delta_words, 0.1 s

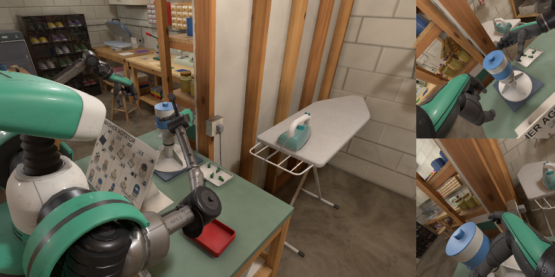R -147 456 993, -60 37 71, 77 1 64, 96, tips 15 -23 117, 21 117 118, 4 117 119, -13 118 115, -28 115 95. L -355 401 1013, 0 100 0, -83 0 -55, 28, tips 15 -17 124, 15 -76 125, 6 -44 74, -10 -41 66, -21 -40 60. Base. Camera 738, 0 50 87, 100 0 0

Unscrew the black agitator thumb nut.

R left 14 down 12 away 16 tipaway 0t500501500i500500500m500500500l500500500 L right 0 open 1t500500500i500500500m500500501r500500500l500500500 B500500500
